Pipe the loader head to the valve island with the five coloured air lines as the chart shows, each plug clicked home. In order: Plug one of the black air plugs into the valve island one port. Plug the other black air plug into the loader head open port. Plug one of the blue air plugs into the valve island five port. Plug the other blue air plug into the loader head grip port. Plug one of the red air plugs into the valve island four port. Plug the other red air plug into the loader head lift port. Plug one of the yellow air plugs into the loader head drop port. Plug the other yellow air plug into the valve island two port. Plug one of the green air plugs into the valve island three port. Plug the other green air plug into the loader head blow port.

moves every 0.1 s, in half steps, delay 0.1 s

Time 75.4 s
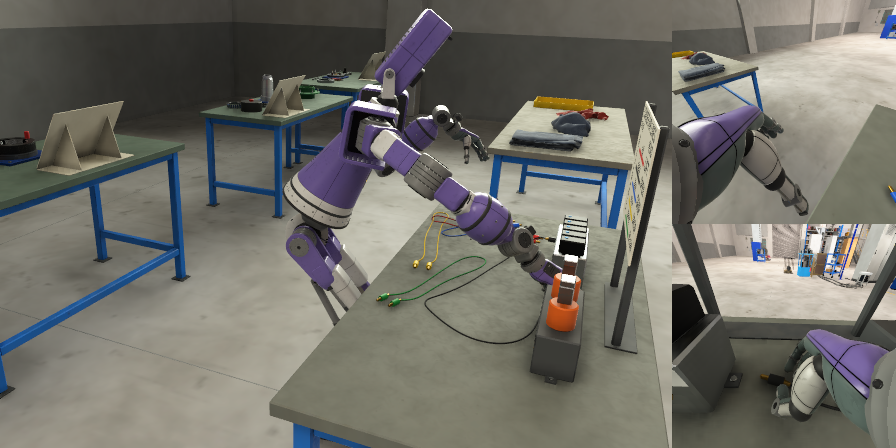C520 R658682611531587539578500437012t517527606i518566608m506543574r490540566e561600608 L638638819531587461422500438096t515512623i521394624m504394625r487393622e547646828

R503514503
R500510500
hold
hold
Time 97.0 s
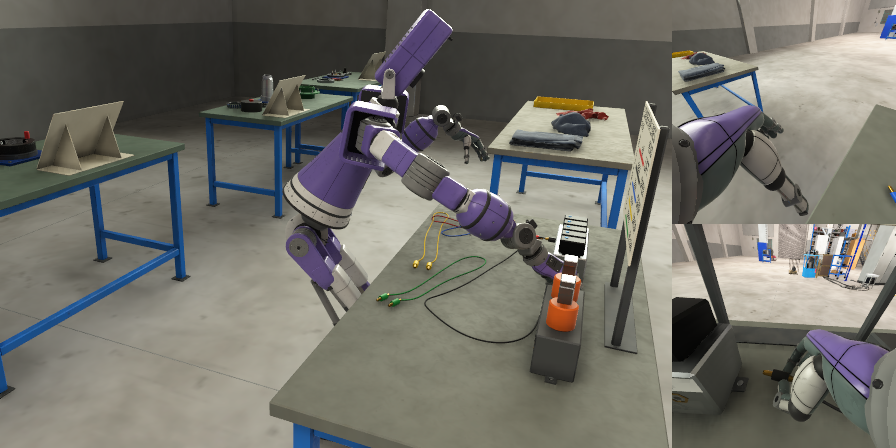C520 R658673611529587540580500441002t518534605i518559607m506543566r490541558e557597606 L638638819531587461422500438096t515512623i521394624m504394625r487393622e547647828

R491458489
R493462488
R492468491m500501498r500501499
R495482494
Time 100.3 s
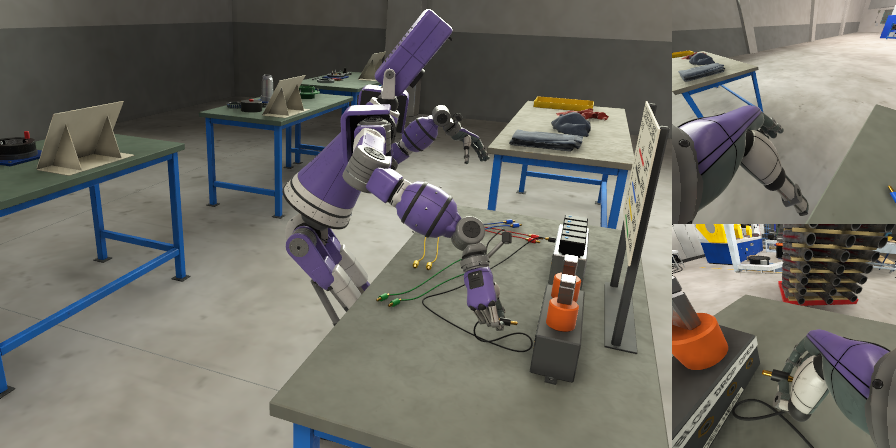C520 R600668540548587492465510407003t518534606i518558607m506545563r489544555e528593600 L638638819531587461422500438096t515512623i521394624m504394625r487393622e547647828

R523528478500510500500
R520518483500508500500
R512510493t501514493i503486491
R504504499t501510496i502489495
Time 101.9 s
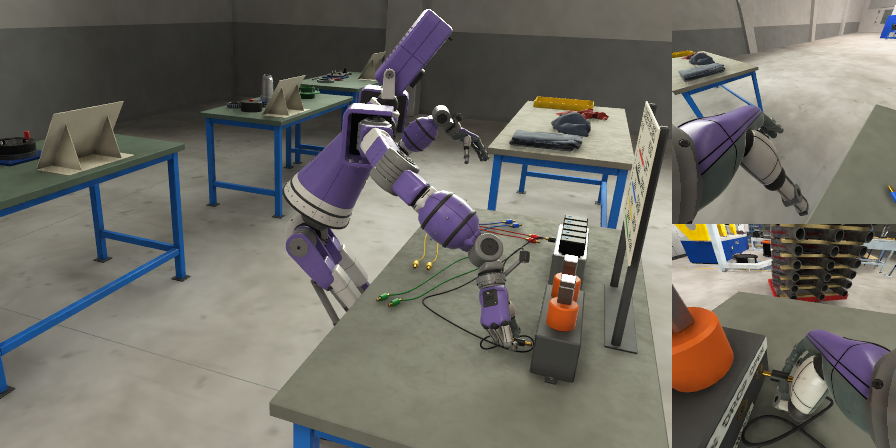C520 R606674535547587489459511409003t518533606i519559608m506545563r489544555e540594601 L638638819531587461422500438096t515512623i521394624m504394625r487393622e547647828

R507500496
R507500496
R507500496
R507500499
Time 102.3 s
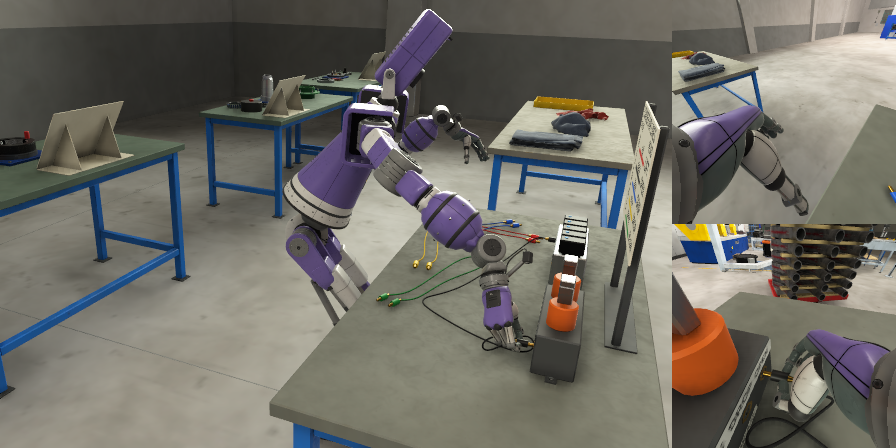C520 R608674534547587489459511409003t518534606i519559608m506545563r489544555e542595602 L638638819531587461422500438096t515512623i521394624m504394625r487393622e547647828

Rt502508497i501491495
R504500499t502509496i501489494
Rt502511495i501487492
Rt502513494i502486492
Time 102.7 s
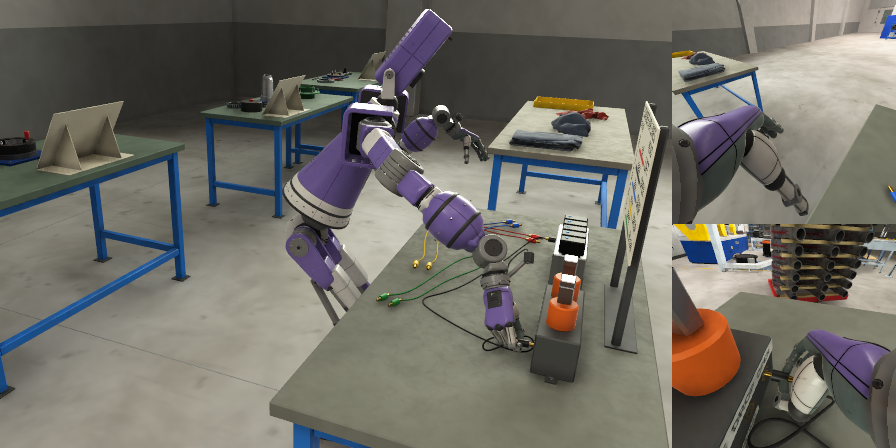C520 R608674534547587489459511409003t518534606i519558608m506545563r489544555e542595602 L638638819531587461422500438096t515512623i521394624m504394625r487393622e547647828

Rt503515493i502485490
R504498502500498500500t503516492i502483489
R503498500i503484490
hold
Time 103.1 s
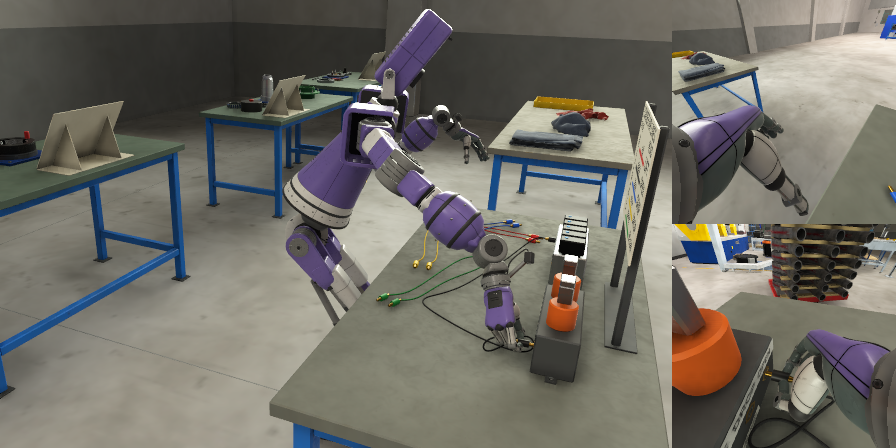C520 R608673534547587489460511409003t518534606i518558607m506545563r489544555e542595602 L638638819531587461422500438096t515512623i521394624m504394625r487393622e547647828

hold
R507500499500502500500
R512500498500506500500
R516500497500508500500
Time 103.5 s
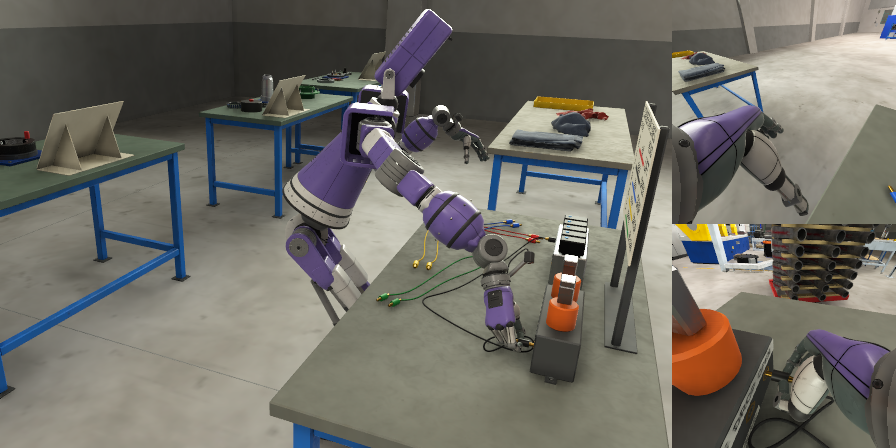C520 R609673534547587489459510410003t518534606i518558607m506545563r489544555e543595602 L638638819531587461422500438096t515512623i521394624m504394625r487393622e547647828

R516500497501508502500
R517500496500506500500
R519500495500506500500
R520500496
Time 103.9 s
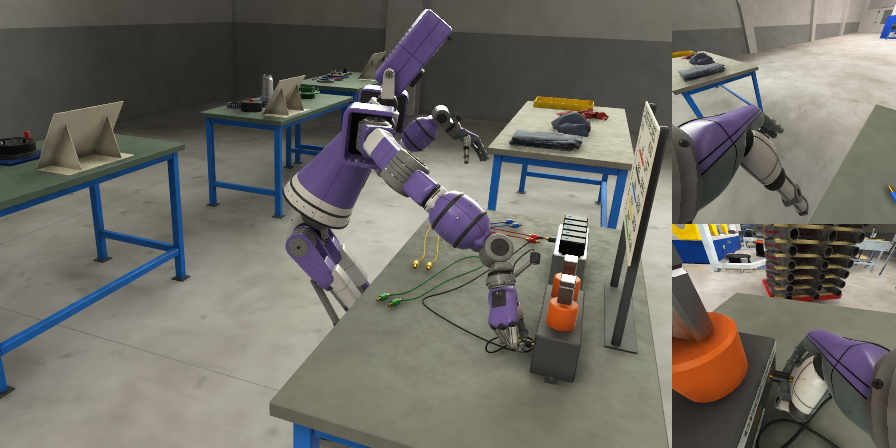C520 R610673533546588486454510412003t516534606i518558607m506545563r489544555e547596603 L638638819531587461421500438096t515512623i521394624m504394625r487393622e547647828

R520500496
hold
Rt504516491
R508500501500498500500
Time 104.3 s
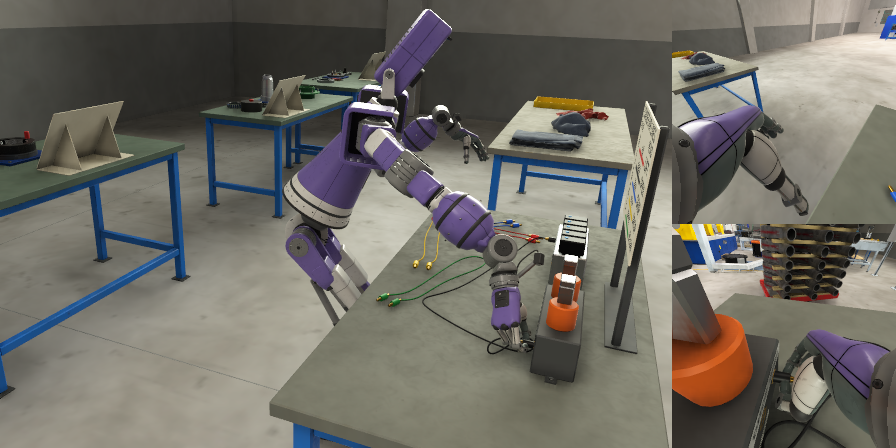C520 R611673533546588485452510413003t516534606i518558607m506545563r489544555e548596603 L638638819531587461422500438096t515512623i521394624m504394625r487393622e547647828

R503500503500496500500
R498500504500494500500
R495500504500494500500
R495500504500494500500
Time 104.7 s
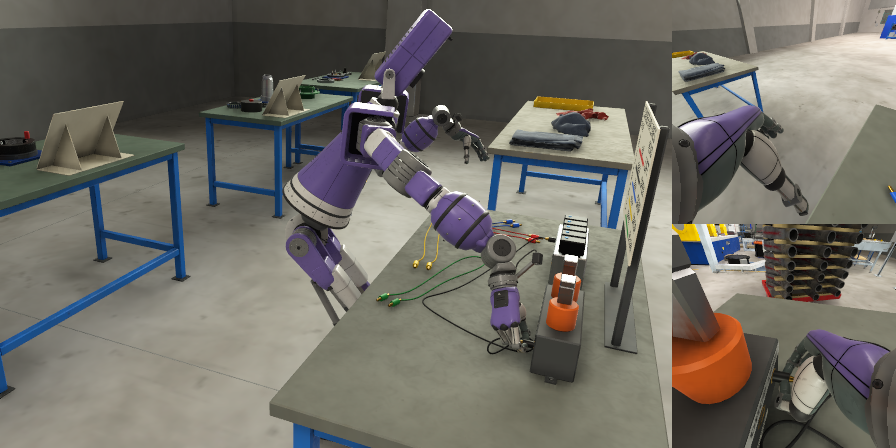C520 R611673533546588486455510411003t517534606i518558607m506545563r489544555e546595602 L638638818531587461422500438096t515512623i521394624m504394625r487393622e547647828

hold
hold
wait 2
Rt501509496i502491496
R497496503t499500500i500499500
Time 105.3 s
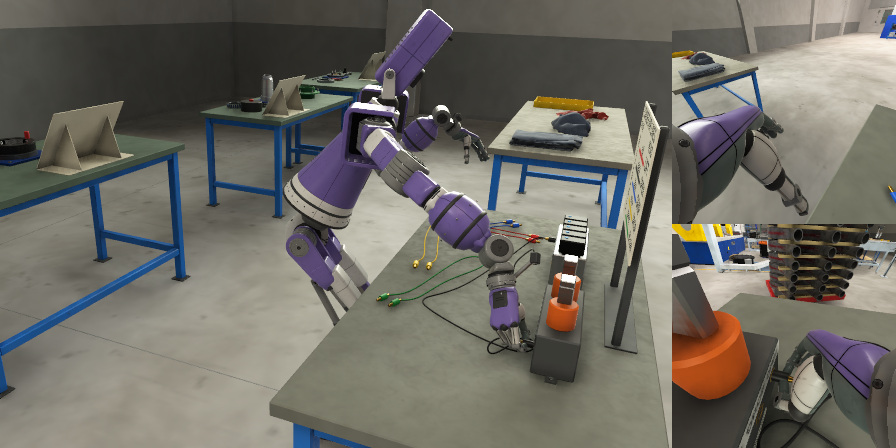C520 R611673533547588487457510410003t518534606i518558607m506545563r489544555e545595602 L638638818531587461422500438096t515512623i521394624m504394625r487393622e547647828

R497488503t500499500i500501500
R496478501t500498499i500501499
R491464502t500498500i500501499
R485454507t500497500i500502499
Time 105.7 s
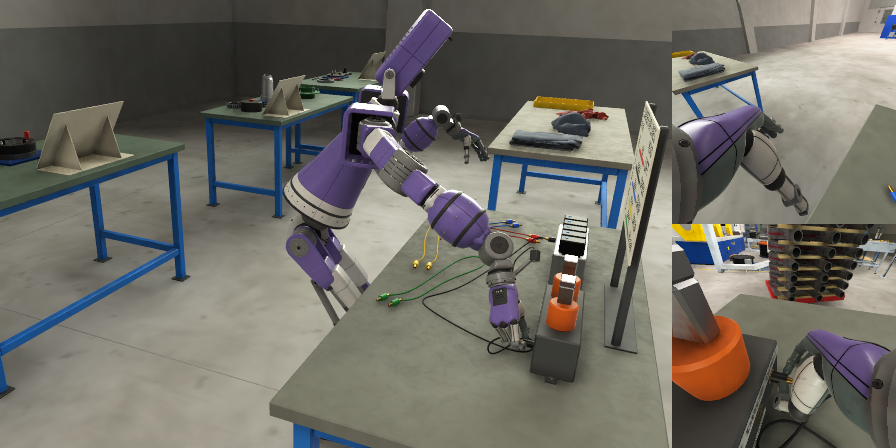C520 R610670533547588487457510410006t518532606i518560608m506545563r489544555e542594602 L638638819531587461422500438096t515512623i521394624m504394625r487393622e547647828

R466450515i499504500m500499505r500498504
R451448523m500498507r500499505
R441446526m500498507r501499505
R440446524i500501500m500500506r501499506
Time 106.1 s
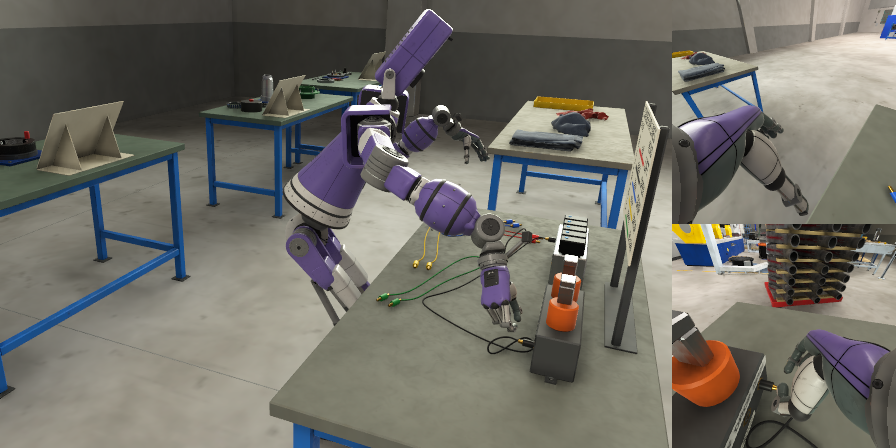C520 R602659537547588487457510410009t518529606i518564607m506544568r489542559e525592601 L638638819531587461422500438096t515512623i521394624m504394625r487393622e547647828

R444452521m500500504
R453458519m500500503r500499504
R460466515r500499502
R468472511e461512512
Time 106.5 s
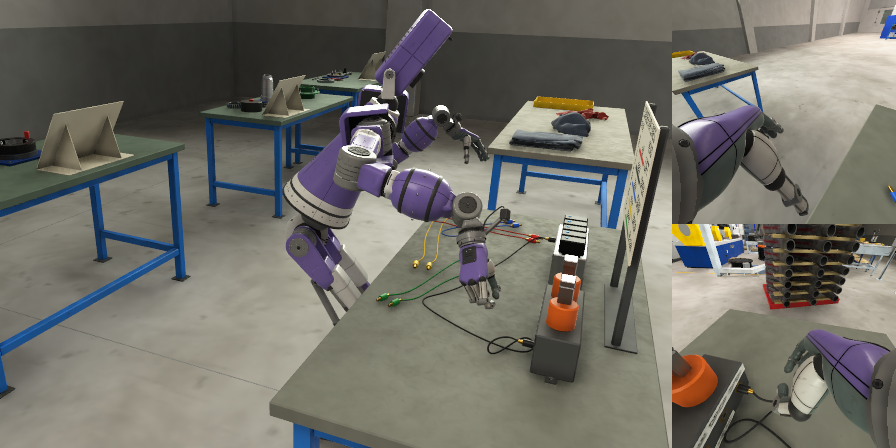C520 R591649541547587487457510410009t518529606i518565608m506543573r490541565e511593603 L638638819531587461422500438096t515512623i521394624m504394625r487393622e547647828

R482484507
hold
R500500500
hold
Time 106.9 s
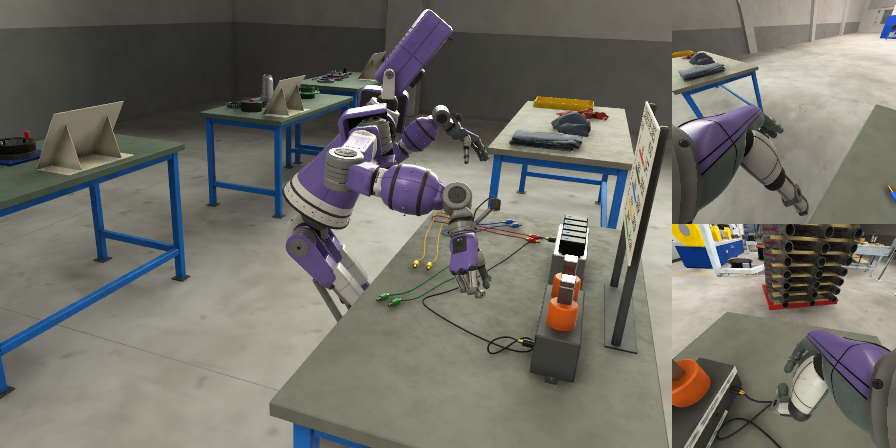C520 R587646543547588487457510410009t518529606i518565608m506543574r490540566e508595604 L638638819531587461422500438096t515512623i521394624m504394625r487393622e547647828

hold
B499504504
B498510511
B498517520
B497524527
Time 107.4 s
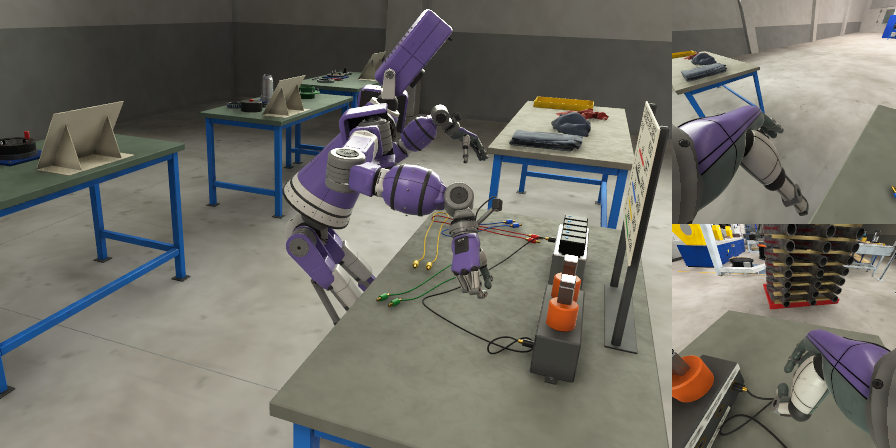C520 R591646546547588489459510409009t518529606i518565608m506543574r490540566e512595607 L636638823532587462423500436096t515512623i521394624m504394625r487393622e544647832

B496529532
B496531535
B495533537
B495533538
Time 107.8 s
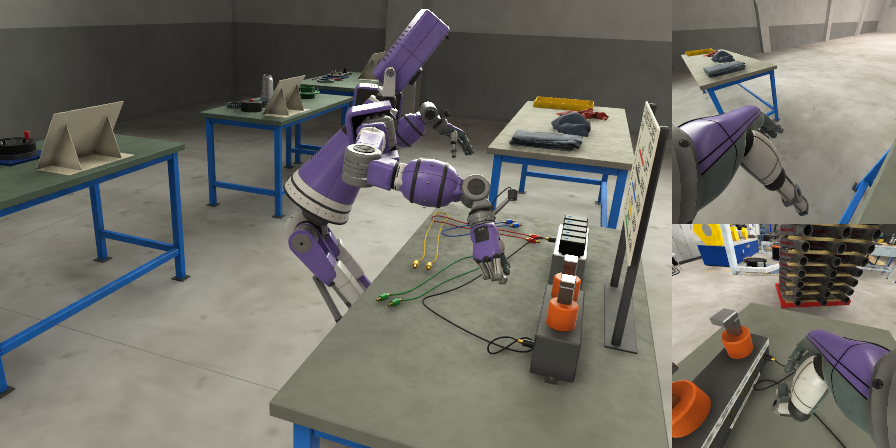C520 R608646568548588493468510406009t518529606i518565608m506543574r490540566e524595621 L625638848535587465430500429096t515512623i521394624m504394625r487393622e532647848

B496532536
B496528532
B497523526
B498517520
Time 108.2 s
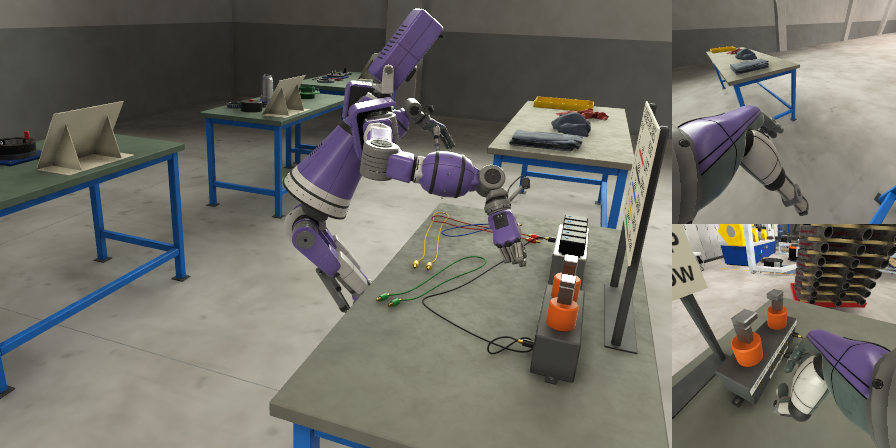C520 R624646592548588498478510403009t518529606i518565608m506543574r490540566e534595634 L612638872539587469437500422096t515512623i521394624m504394625r487393622e520647862

B498511513
hold
hold
hold
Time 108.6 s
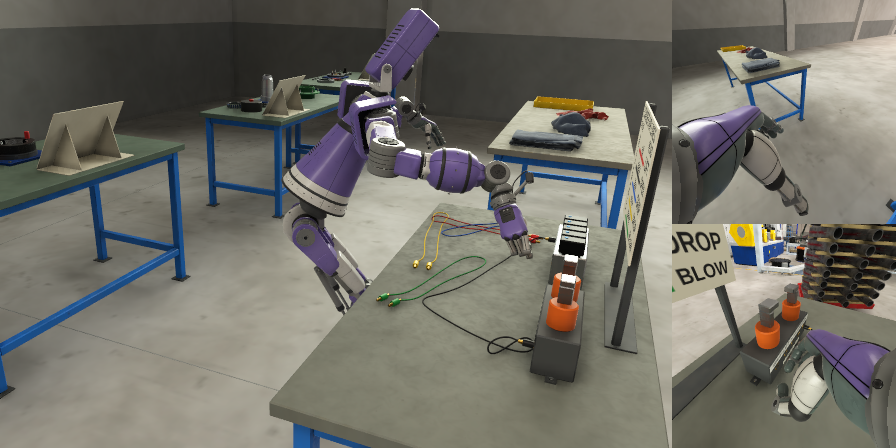C520 R628646599548588499481510402009t518529606i518565608m506543574r490540566e536595638 L607638879540587470440500420096t515512623i521394624m504394625r487393622e517647864

hold
hold
hold
hold
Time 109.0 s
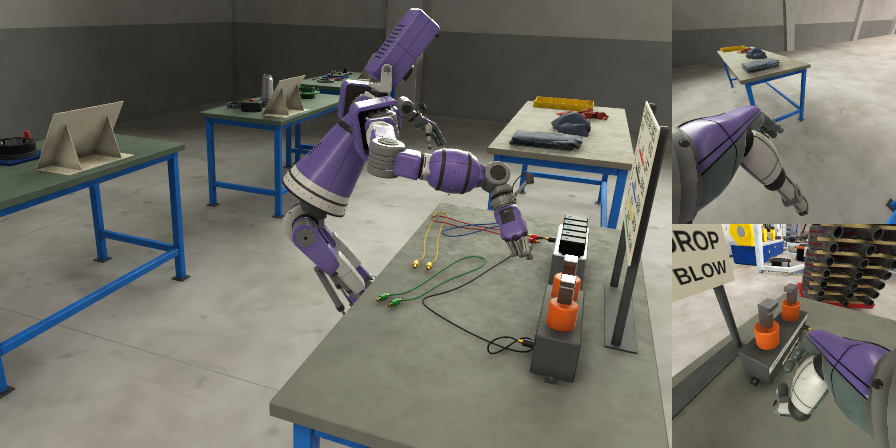C520 R628646599548588500481510402009t518529606i518565608m506543574r490540566e536595637 L607638879540587470440500420096t515512623i521394624m504394625r487393622e517647864

R501502504t500499500i500501500
R504506530500498500500t500498500i500502500
R509510558500494500500
R513512581498492501500
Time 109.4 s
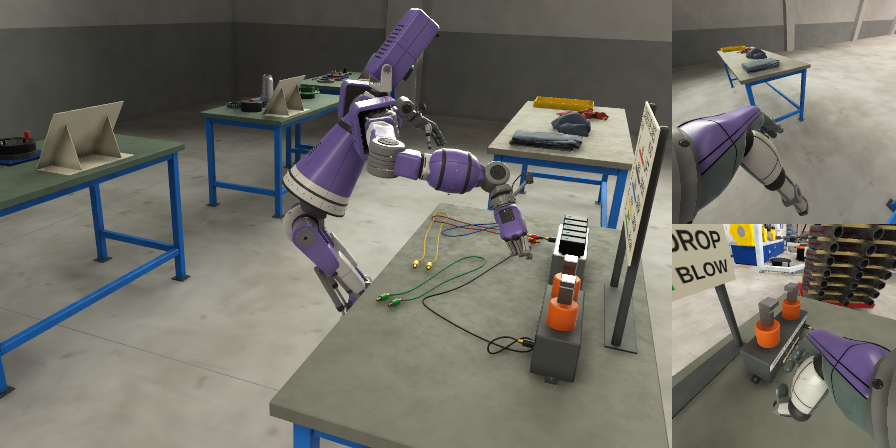C520 R629647603548588500482510402011t518528606i518566608m506543574r490540566e535594638 L607638878540587470440500420096t515512623i521394624m504394625r487393622e517647864

R516514594497492500500
R517516598497492500500e517504502
R516516604500490500500
R516512604500490500500
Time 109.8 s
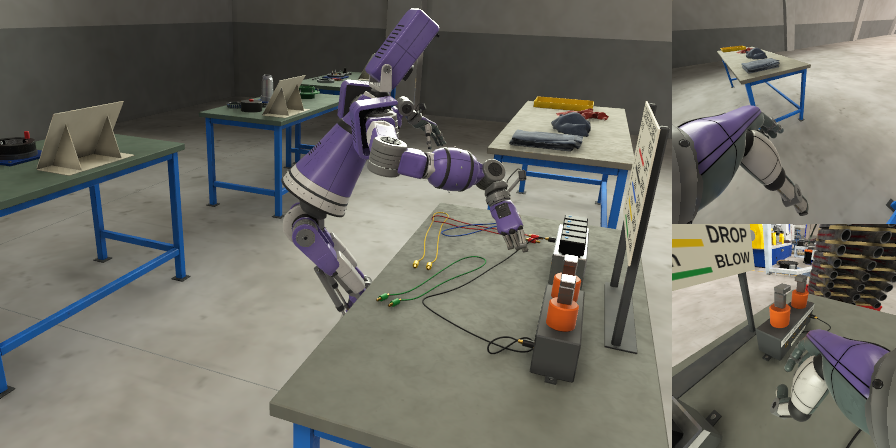C520 R632650624548587501488508401012t518527606i518567608m506543574r490540566e538594637 L607638879540587470440500420096t515512623i521394624m504394625r487393622e517647864

R515514602500490500500
R515512602500490500500
R515512605498490501500
R516512604498490501500
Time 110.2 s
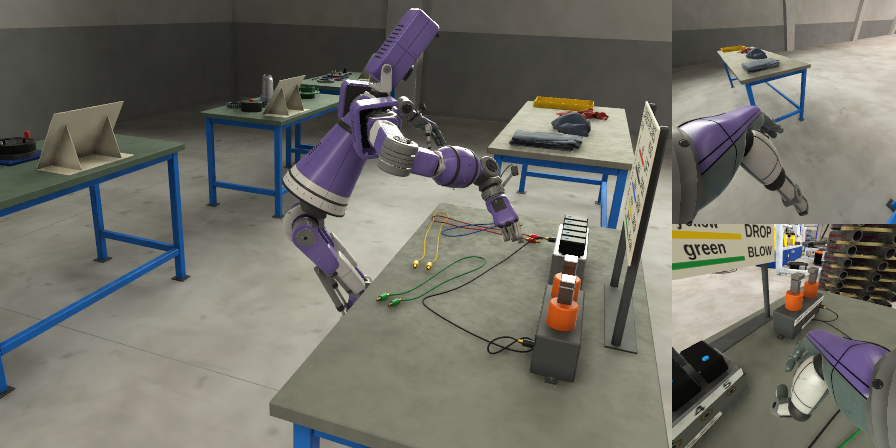C520 R634652646549587504495507400012t518527606i518567608m506543574r490540566e548592638 L607638879540587470440500420096t515512623i521394624m504394625r487393622e517647864

R515512602500490500500
R516512604500490500500
R515512605498490501500e586494525
R515512605498490501500e589492532
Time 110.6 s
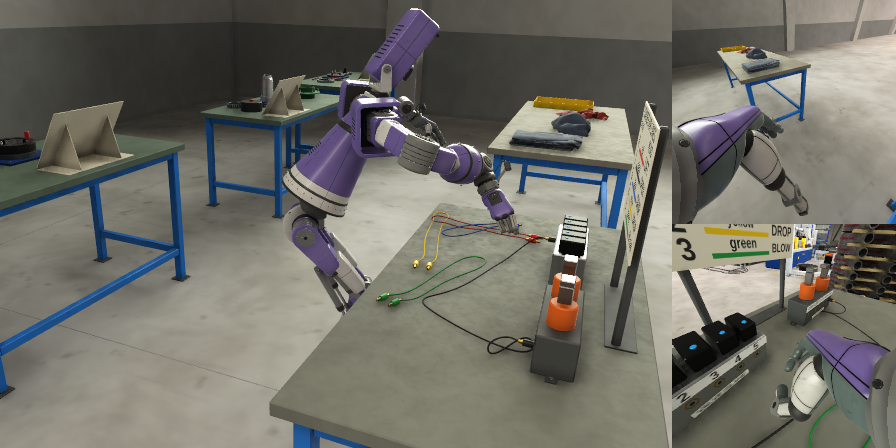C520 R637655669548587507503506400012t518527606i518567608m506543574r490540566e565592642 L607638879540587470440500420096t515512623i521394624m504394625r487393622e517647864

R516510604499488498500e593490542
R515514602499488498500e591494549
R516512604498490501500e591504559
R516514604498490501500e586510566
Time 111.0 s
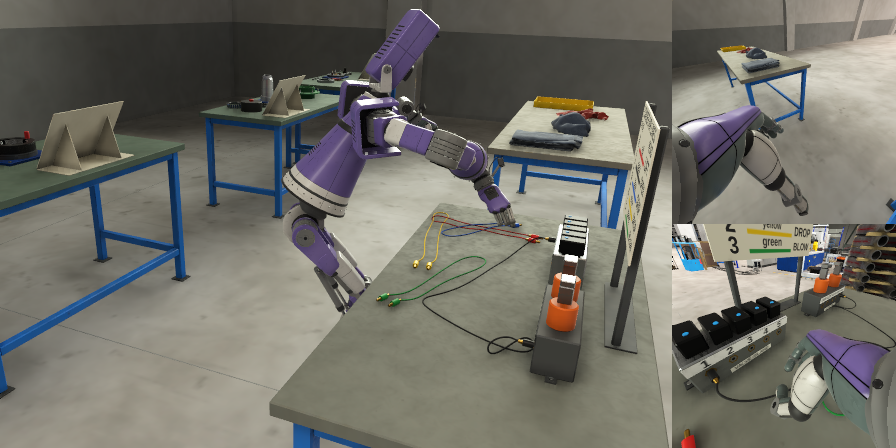C520 R640658692548587509511504401012t518527606i518567608m506543574r490540566e585591653 L607638879540587470440500420096t515512623i521394624m504394625r487393622e517646864

R516516604500488500500e579510570
R516516604499488498500e573512572
R515518602497488500500e569516583
R517520601497488500500e560516581
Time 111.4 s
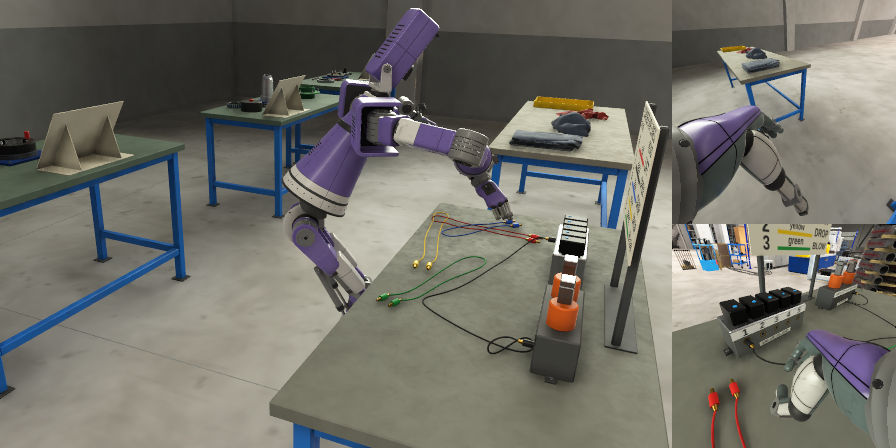C520 R643661714547587512519503402012t518527606i518567608m506543574r490540566e601593670 L607638879540587470440500420096t515512623i521394624m504394625r487393622e517647864

R518520602499488498500e553518586
R518524602500488500500
R517526595500488500500
R518528587499488498500
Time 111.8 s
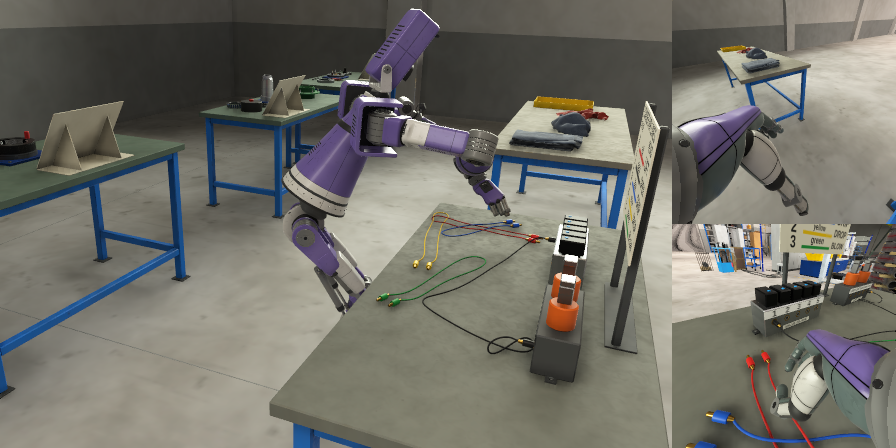C520 R647666736546588515527502404012t518527606i518567608m506543574r490540566e611598689 L607638879540587470440500420096t515512623i521394624m504394625r487393622e517647865

R518528574499488498500
R517528561499490498500
R514528548500492500500
R513526534502494499500
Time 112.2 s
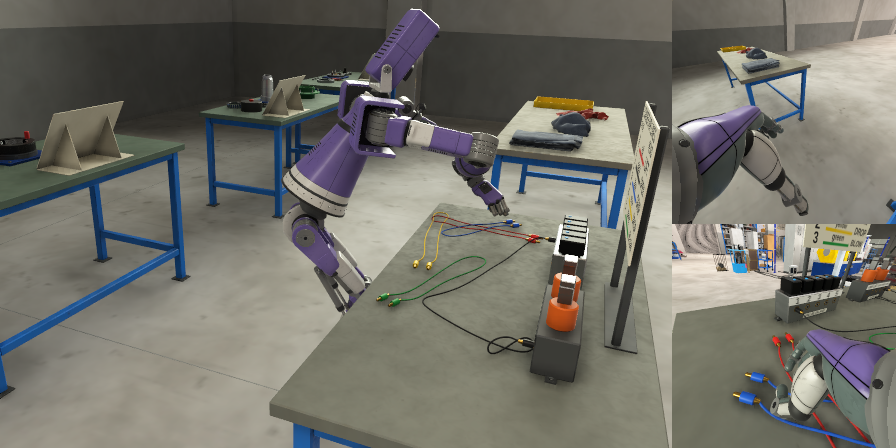C520 R650672752546587517534500406012t518527606i518567608m506543574r490540566e613603702 L607638879540587470440500420096t515512623i521394624m504394625r487393622e517647865

R510522521502496499500
R505512509
R503504503500498500500
hold
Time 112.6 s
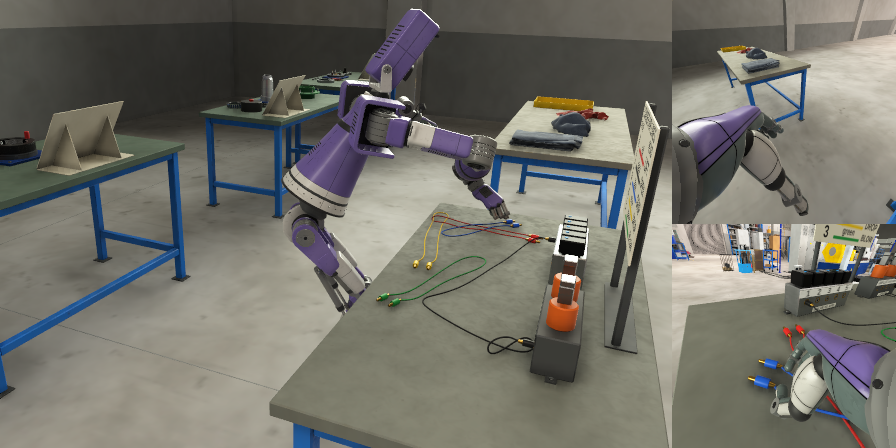C520 R652676756546587518537500407012t518527606i518567608m506543574r490540566e613605704 L607638879540587470440500420096t515512623i521394624m504394625r487393622e517647864

hold
hold
R510508502
R519518507499502498500
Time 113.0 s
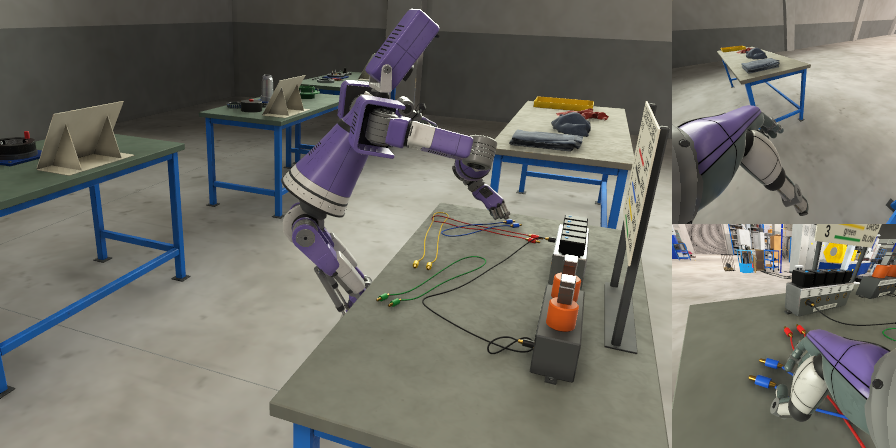C520 R653677756545587519537500407012t518527606i518567608m506543574r490540566e613605705 L607638879540587470440500420096t515512623i521394624m504394625r487393622e517647864

R522526508
R518528506
R517522504
R515518506
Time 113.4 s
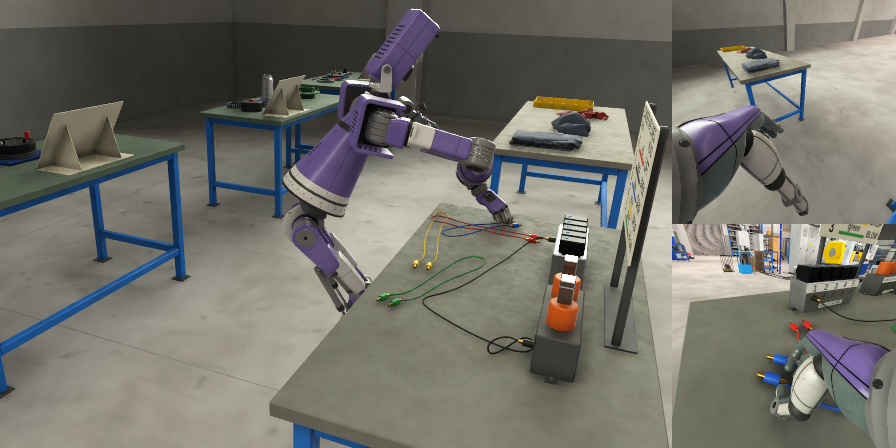C520 R656682757546587518536500407012t518527606i518567608m506543574r490540566e613608708 L607638879540587470440500420096t515512623i521394624m504394625r487393622e517647865

R515512506
R515508506
hold
hold
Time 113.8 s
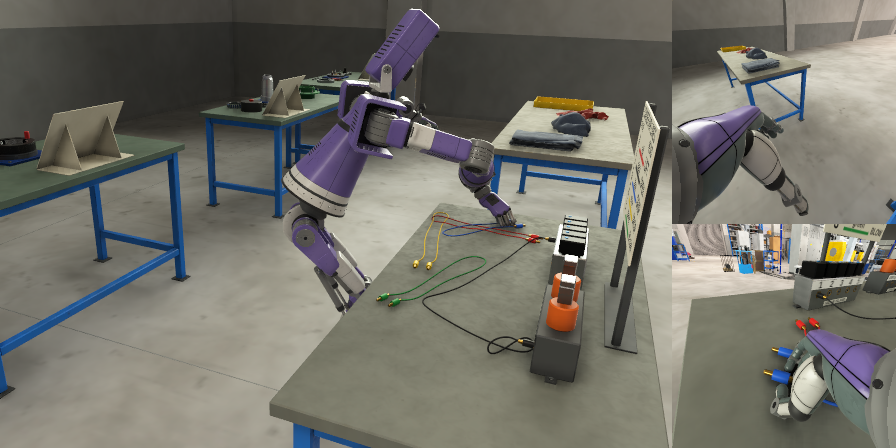C520 R660684759546587518536500407012t518527606i518567607m506543574r490540566e613609710 L607638879540587470440500420096t515512623i521394624m504394625r487393622e517647865

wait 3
Rt499500501
Rt499505500i500495500
Rt500505500
Rt500504500i500495500
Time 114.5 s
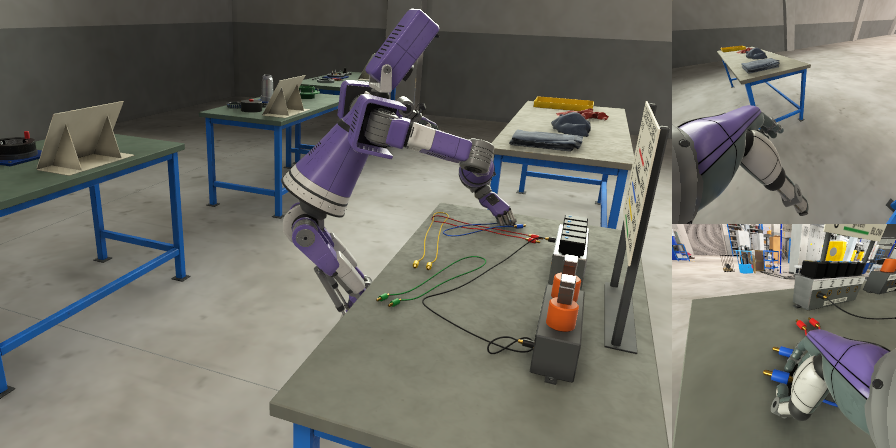C520 R659684759546587518536500407007t517531606i518563608m506543574r490540566e613609710 L607638879540587470440500420096t515512623i521394624m504394625r487393622e517647865

Ri501495500
Rt500501500i501495500
Rt500500499i501497499
Rt501509496i502490495m500500498r500500498
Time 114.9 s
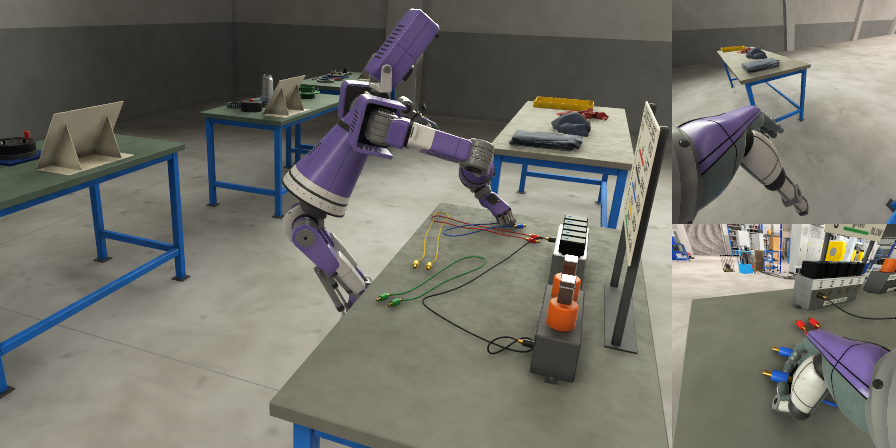C520 R660684758546587518536500407005t518532606i519559608m506543574r490540566e613609710 L607638879540587470440500420096t515512623i521394624m504394625r487393622e517647864

Rt501513494i502487493m500500497r500500497
R501496502t501508497i501492496m500500497r500500497
R500488500m500500497r500500497
R500478500m500500497r500500497
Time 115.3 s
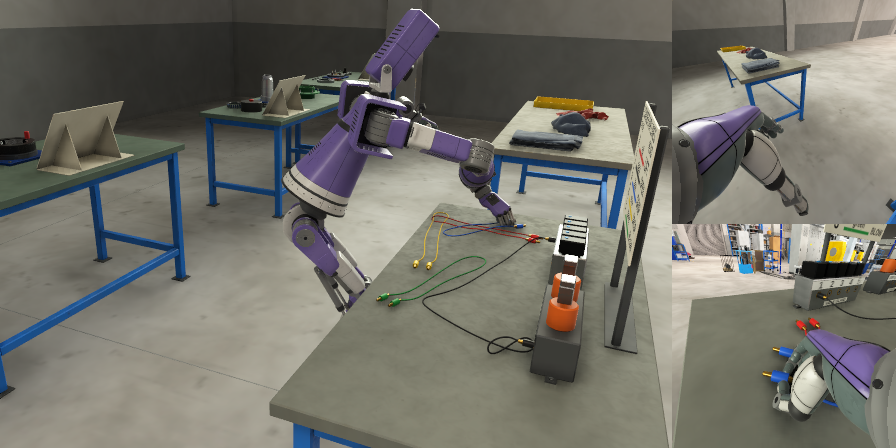C520 R660683759546587518536500407003t518533606i519558608m507543570r490540562e613609710 L607638879540587470440500420096t515512623i521394624m504394625r487393622e517647865

R499468498m500500497r500500497
R494458499
R490452498m500500497r500501497
R486450496
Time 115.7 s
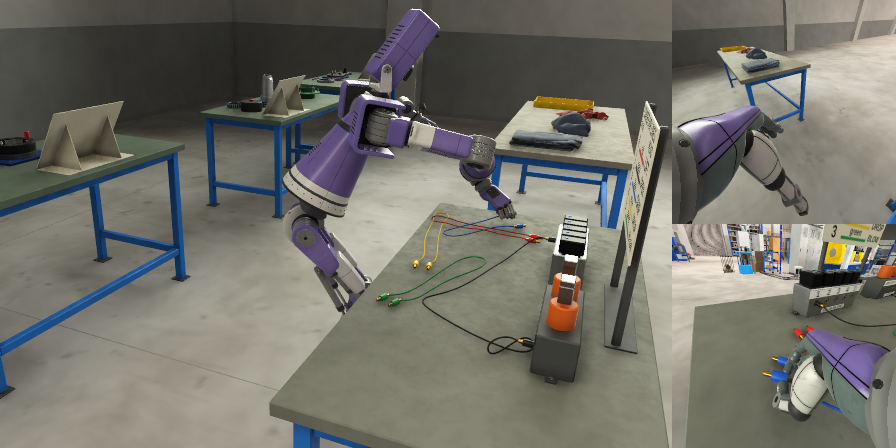C520 R658674758546587518536500407003t518533606i519558608m507543567r490541559e614604708 L607638879540587470440500420096t515512623i521394624m504394625r487393622e517647864

R485454494m500500497
R486460496t500508496i501491496m500501498r500501499
R488466495t500507496i501492496m500501498
R492476496r500501499
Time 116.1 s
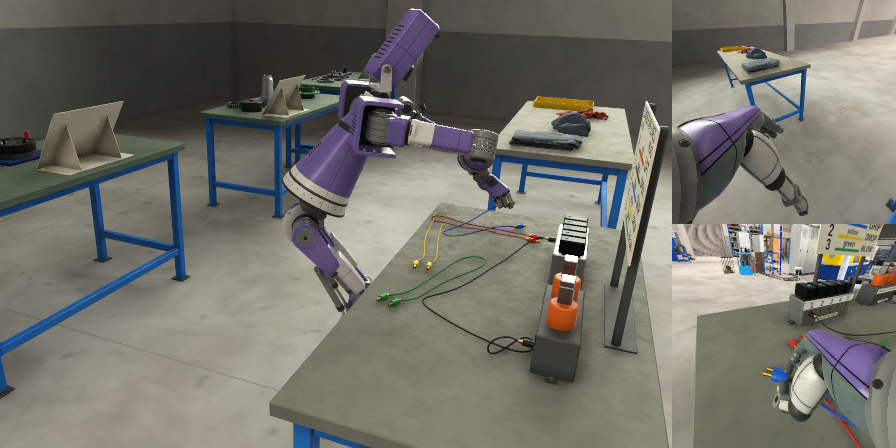C520 R655665757546587518536500407003t518533606i518558608m507544564r490542557e614599704 L607638879540587470440500420096t515512623i521394624m504394625r487393622e517647864

Rm500501499r499501499
R500498500
hold
hold
R500502469500506500500
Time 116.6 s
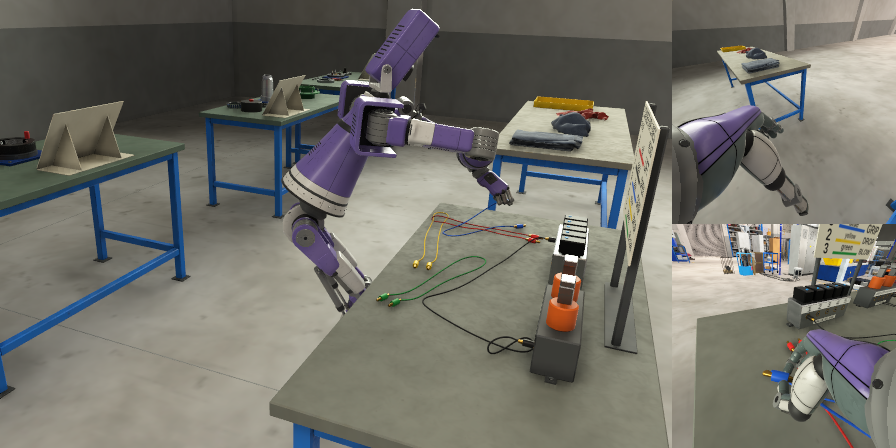C520 R655664757546587518536500407003t518533606i518559608m507545563r489543556e614598704 L607638879540587470440500420096t515512623i521394624m504394625r487393622e517647864

R499502436501510502500
R492502413501514502500
R487500407503516500500
R483496402503518500500e473486424
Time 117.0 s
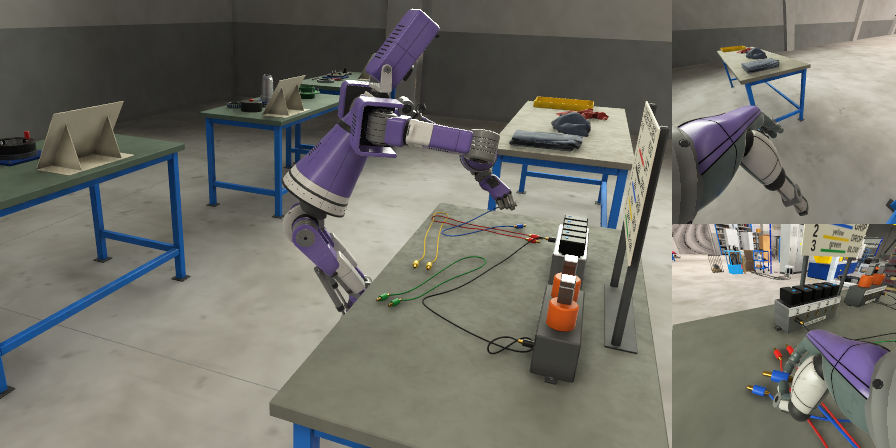C520 R654664740547587514527501404003t518533606i518559608m507545563r489543556e611597690 L607638878540587470440500420096t515512623i521394624m504394625r487393622e517647864

R482494400501520502500e468484425
R479494397501520502500e463488424
R477496397503520500500e456490422
R478494399503522500500
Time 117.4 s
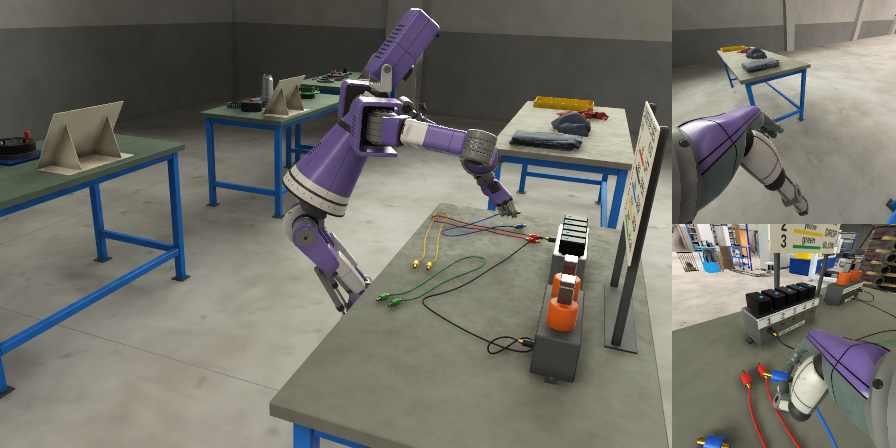C520 R650663718549587509513503401003t518533606i518559608m507545563r489543556e603595674 L607638879540587470440500420096t515512623i521394624m504394625r487393622e517647864

R478494399501522502500
R478498401501520502500
R479500400503522500500
R481504399503522500500
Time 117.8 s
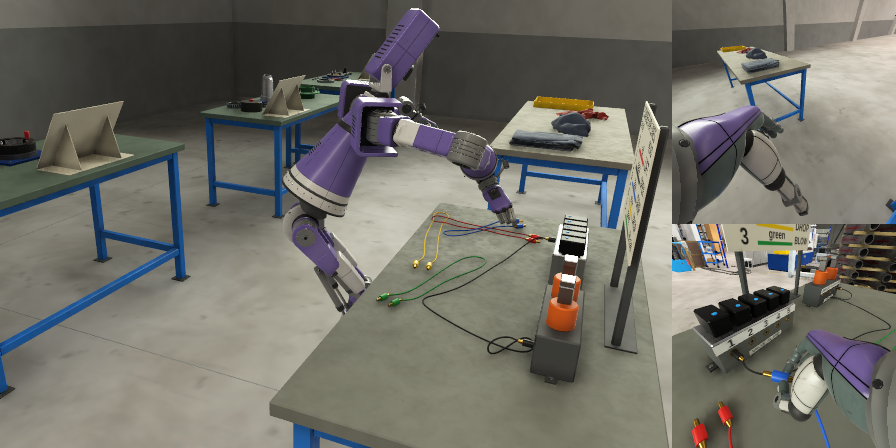C520 R645662695549587503497505400003t518533606i518559608m507545563r489543556e591593659 L607638879540587470440500420096t515512623i521394624m504394625r487393622e517647864

R481506399503522500500
R482510398503524500500
R488512398502524499500
R494516403502524499500e457496473
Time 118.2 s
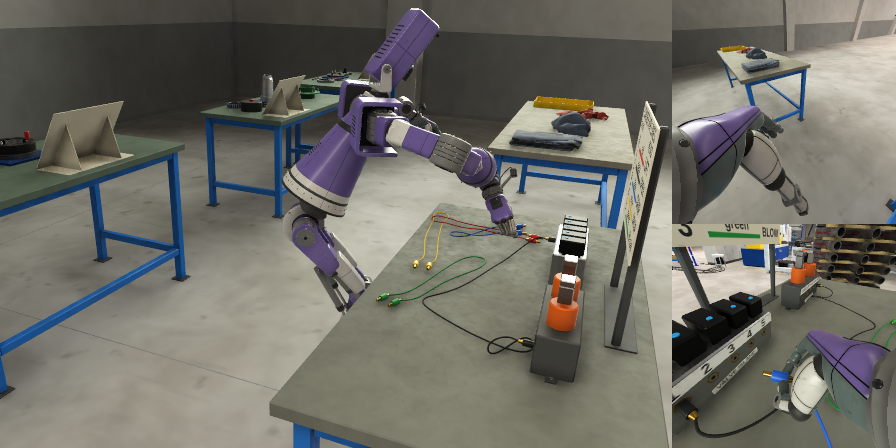C520 R642664673549587497480508402003t518533606i518559608m507545563r489543556e578594649 L607638879540587470440500420096t515512623i521394624m504394625r487393622e517647864

R501522405503522500500e470494483
R509524417503520500500t501507497i502490495
R517524426502518499500t501509496i503489493
R522522442502514499500t501511495i503487492
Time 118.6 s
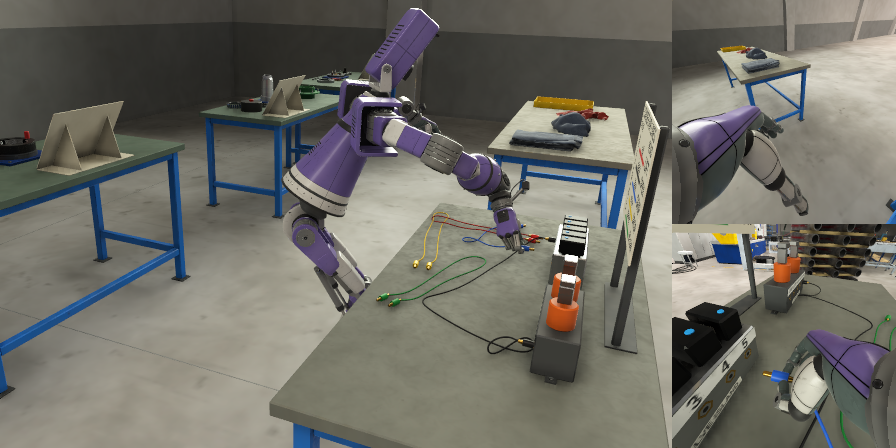C520 R644669654548587491465510407003t518533606i520558608m507545563r489543556e574594647 L607638879540587470440500420096t515512623i521394624m504394625r487393622e517647864

R525520458500510500500t501513493i502486491
R522518471500508500500t502515492i501485490
R519512482t502514493i503486491
R511506491i503485491
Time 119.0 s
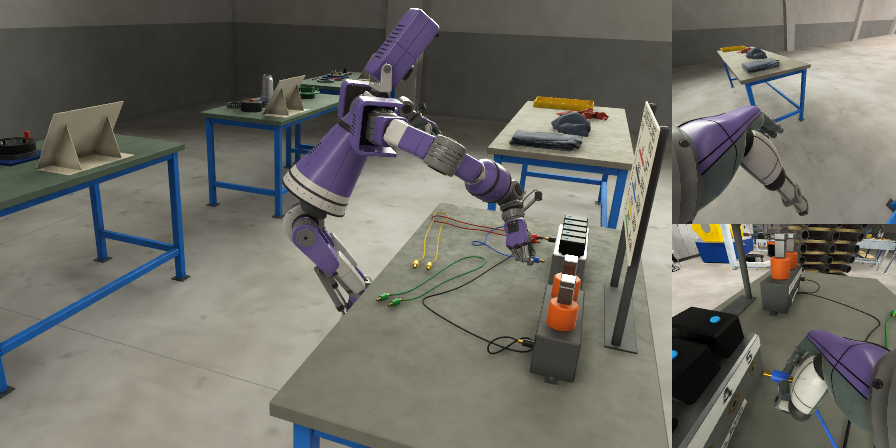C520 R649673647548587488460510409003t518534606i518558607m507545563r489543556e577595649 L607638879540587470440500420096t515512623i521394624m504394625r487393622e517647864

Rt501510495i502489494
Rt501506497i502492496m500500499
hold
hold
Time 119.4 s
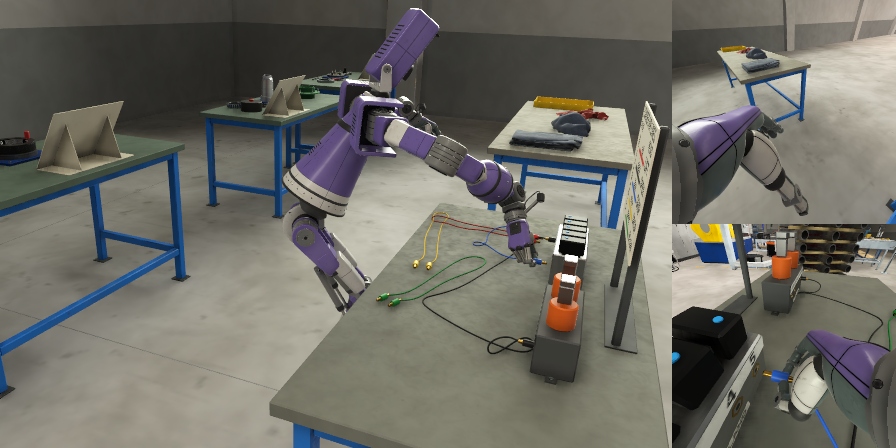C520 R650673647548587488460510409003t518533606i519558608m507545562r489543556e578595649 L607638879540587470440500420096t515512623i521394624m504394625r487393622e517647864

Rm500500501
hold
hold
R503500497502502499500
R509500495
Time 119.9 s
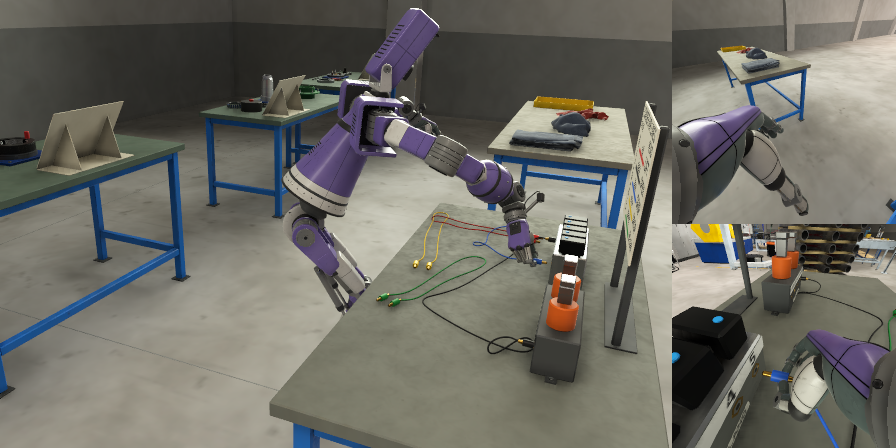C520 R650673647548587488460510409003t518533606i519558608m507545563r489543556e578595649 L607638879540587470440500420096t515512623i521394624m504394625r487393622e517647864

R510500494499502498500
R509500495
R507500496500500500500
R507500496
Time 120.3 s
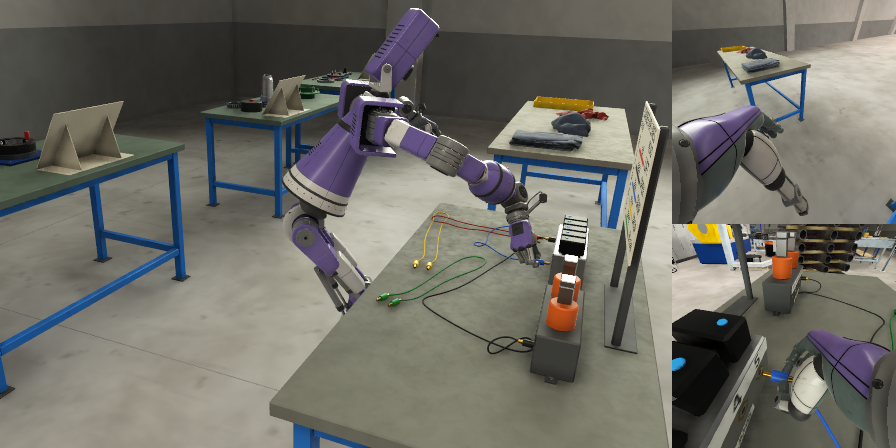C520 R652674646549587488458510410003t518533606i519558608m507545563r489543556e579595650 L607638879540587470440500420096t515512623i521394624m504394625r487393622e517647864

R507500496
R509500498
R507500499
R506500498
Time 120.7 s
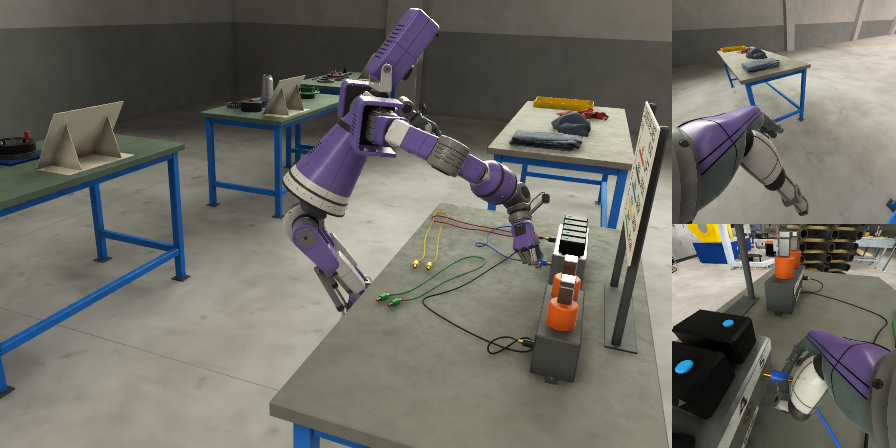C520 R653674645548587488459511410003t518533606i519558608m507545563r489543556e580595650 L607638879540587470440500420096t515512623i521394624m504394625r487393622e517647864

Rt501509496i501490494
Rt501510495i501488493
Rt502512494i502487492
Rt503514493i503486492
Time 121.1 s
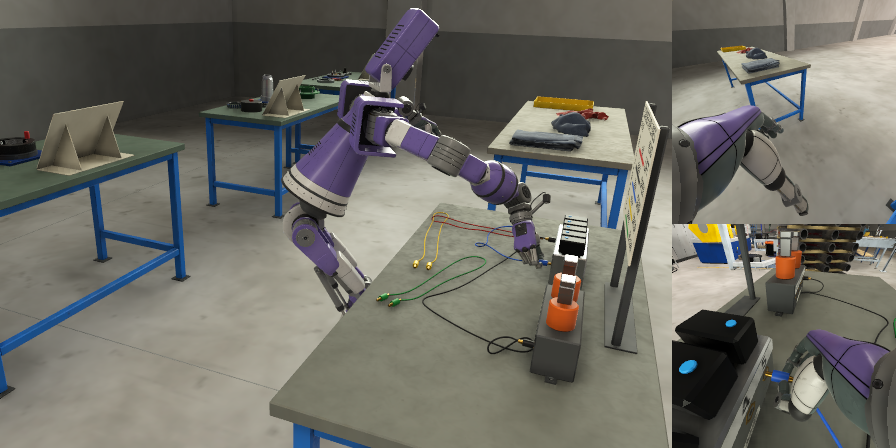C520 R654674645549587488459511410003t517534606i518558607m507545563r489543556e580595650 L607638879540587470440500420096t515512623i521394624m504394625r487393622e517647864

Rt503515492i503484491
Rt503516491i504484490
Ri503484490
hold
hold
